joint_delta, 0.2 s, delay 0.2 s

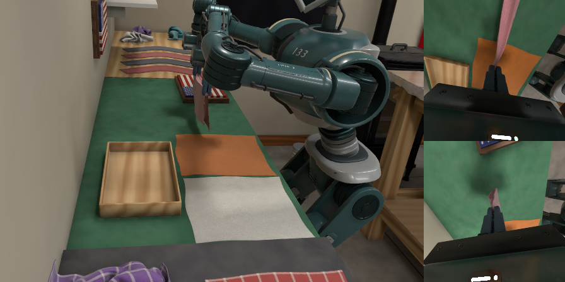R joints 90 62 -65 128 -78 108 -22, 343 -237 159, 6 -1 -100, -100 -1 -6, 3. L joints 100 7 -79 105 98 -100 10, 340 -49 157, 8 0 -100, -100 -1 -8, 3. Torso joints 320. Base. Camera 538 1061 535, -18 -89 -43, -98 16 8

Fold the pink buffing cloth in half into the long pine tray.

R585378407438478456559498 L534613476539509514424498
